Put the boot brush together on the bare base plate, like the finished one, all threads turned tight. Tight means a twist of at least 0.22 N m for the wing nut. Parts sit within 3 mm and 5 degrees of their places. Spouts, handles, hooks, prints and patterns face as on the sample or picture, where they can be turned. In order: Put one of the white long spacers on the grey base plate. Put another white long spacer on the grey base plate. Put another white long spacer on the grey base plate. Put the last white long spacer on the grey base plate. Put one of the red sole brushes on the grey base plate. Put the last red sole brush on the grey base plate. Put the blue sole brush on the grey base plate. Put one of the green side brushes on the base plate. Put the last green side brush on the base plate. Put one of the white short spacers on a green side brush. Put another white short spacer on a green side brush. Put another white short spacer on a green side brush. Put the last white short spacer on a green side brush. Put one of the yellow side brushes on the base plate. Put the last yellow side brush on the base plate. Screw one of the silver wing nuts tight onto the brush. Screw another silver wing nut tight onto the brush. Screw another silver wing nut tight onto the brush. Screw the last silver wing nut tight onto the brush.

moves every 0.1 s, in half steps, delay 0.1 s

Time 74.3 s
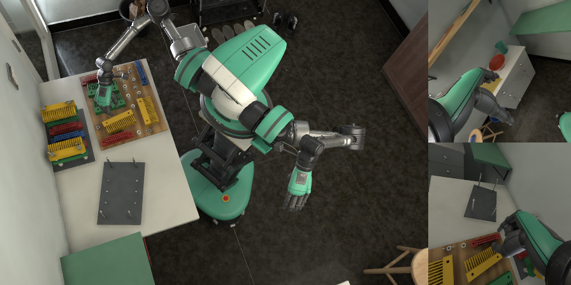C565 R412886465522597495469502405017t515525625i515569625m506544575r490540566l479539560e465814546 L587822346500600500520500598096t515512623i521394624m504394625r487393622l472396602e655822402

R508570592499482493500
R508568592497482492500
R508568592499484493500
R508570592499484493500
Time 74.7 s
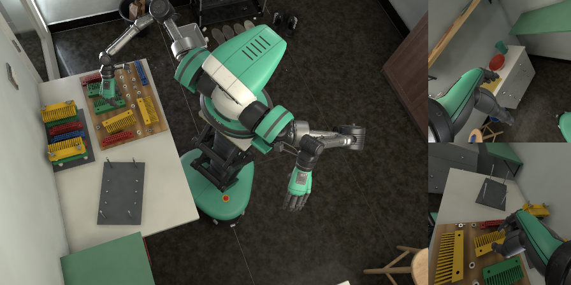C565 R414900485528596496480501402017t515525625i515569625m506544575r490540566l479539560e466818547 L587822346500600500520500598096t515512623i521394624m504394625r487393622l472396602e655822402

R509570593499484493500
R508564586496484494500
R506558576498486495500
R503552555500490496500
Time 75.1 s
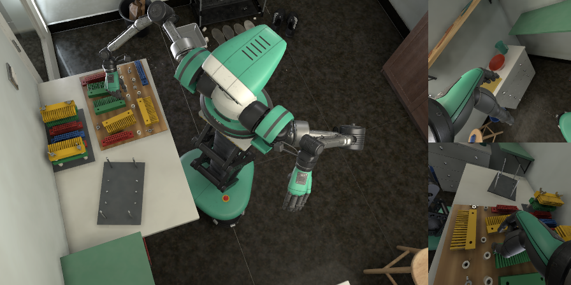C565 R416914503533595497491500400017t515525625i515569625m506544575r490540566l479539560e463823546 L587822346500600500520500598096t515512623i521394624m504394625r487393622l472396602e655822402

R503546532
R501530512
hold
hold
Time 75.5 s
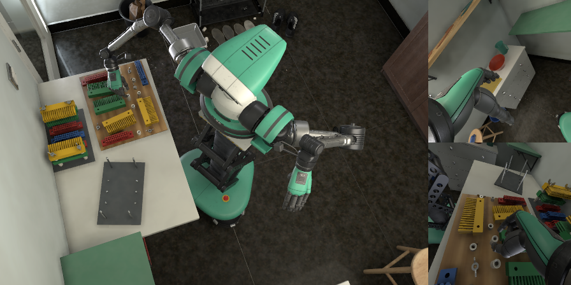C565 R416922509534594498494500400017t515525625i515569625m506544575r490540566l479539560e460825544 L587822346500600500520500598096t515512623i521394624m504394625r487393622l472396602e655822402

R500500500
hold
R501506498500498500500
R504516497498498499500
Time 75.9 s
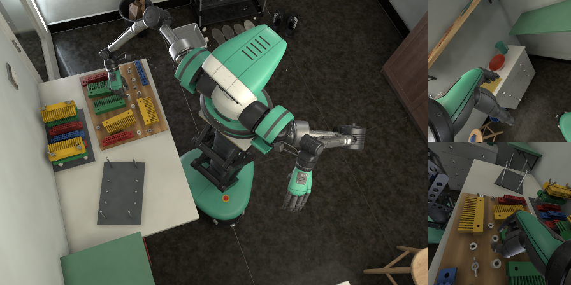C565 R416922509534594498495500400017t515525625i515569625m506544575r490540566l479539560e460825544 L587822346500600500520500598096t515512623i521394624m504394625r487393622l472396602e655822402

R504526497
R501530498
R501526498
R500520500
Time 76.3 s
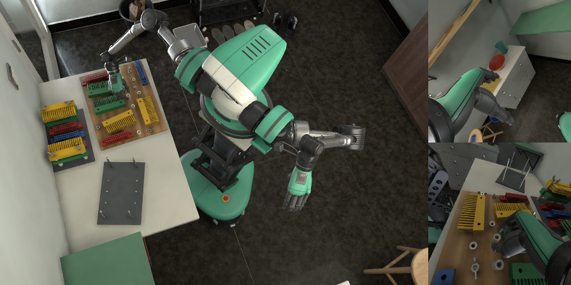C565 R417928508535594498495499400017t515525625i515569625m506544575r490540566l479539560e457827542 L587822346500600500520500598096t515512623i521394624m504394625r487393622l472396602e655822402

R500512500
R500506500
hold
hold
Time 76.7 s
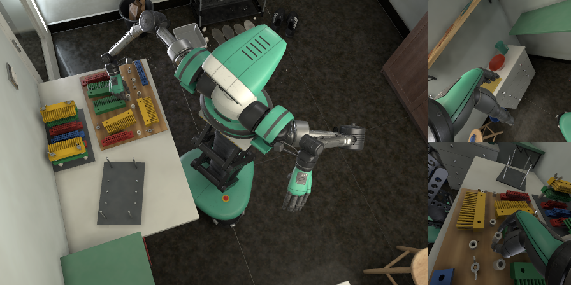C565 R417930508534594497495499400017t515525625i515569625m506544575r490540566l479539560e456828541 L587822346500600500520500598096t515512623i521394624m504394625r487393622l472396602e655822402

Rt500502500i500501500
Rt500507500i500496500
Ri500496500
Rt501506500
Rt500505500i500496500
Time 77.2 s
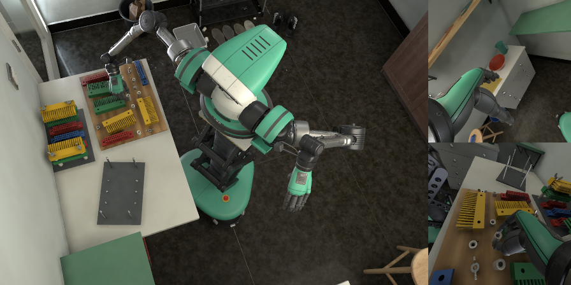C565 R417930508534594497495499400009t515531625i515566625m506543574r490540566l479539560e456828542 L587822346500600500520500598096t515512623i521394624m504394625r487393622l472396602e655822402

Rt500504500
Rt500505500i500496500
Rt500501499i500499500
Rt500505498i500495499m500500499r500500499l500500499
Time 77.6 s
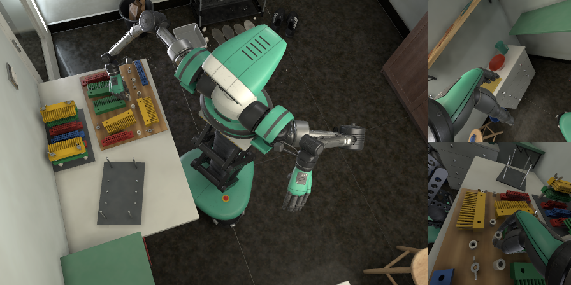C565 R417930508534594497495499400005t515534625i515564626m506543574r490540566l479539560e456828542 L587822346500600500520500598096t515512623i521394624m504394625r487393622l472396602e655822402

Rt501509496i501491497m500500497r500500497l500500497
Rt501511497i502489497
R500488500m500500497r500500497l501500497
R500470500m500500497r500500497l501500498
